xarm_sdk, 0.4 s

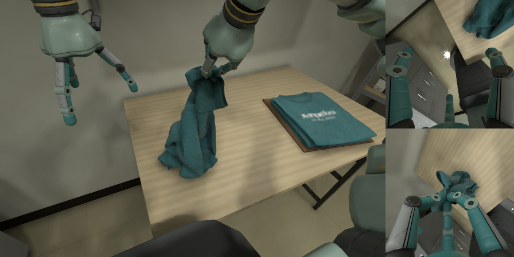R 465 -232 352, 50 0 -86, -86 0 -50, 6, tips 0 -17 143, 8 -3 147, -7 -2 146. L 496 32 336, 0 0 -100, 0 -100 0, 142, tips 0 82 147, 71 -41 147, -71 -41 147. Base. Head -22 42. Camera 103 -33 550, 68 -28 -68, -38 -92 0
right.set_servo_cartesian([464.6, -231.8, 352.2, -149.7, 0.2, -89.8])
right.set_gripper_position(37)
right.move_thumb(0.0, -17.4, 143.0)
right.move_index(7.8, -3.0, 146.8)
right.move_middle(-7.3, -2.1, 146.3)
left.set_servo_cartesian([495.9, 31.6, 336.4, -179.9, 0.1, 0.0])
left.set_gripper_position(850)
left.move_thumb(0.0, 82.0, 146.6)
left.move_index(71.1, -41.1, 146.5)
left.move_middle(-71.1, -41.0, 146.5)
base.move(0.0, 0.0, 0.0)
head.move(-22.4, 42.5)

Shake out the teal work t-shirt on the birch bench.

right.set_servo_cartesian([497.3, -227.0, 450.6, -138.7, 0.2, -89.8])
right.set_gripper_position(238)
right.move_thumb(0.0, 6.2, 128.7)
right.move_index(-34.7, -19.9, 105.3)
right.move_middle(32.4, -19.3, 106.9)
left.set_servo_cartesian([496.0, 31.5, 336.4, -180.0, 0.0, 0.0])
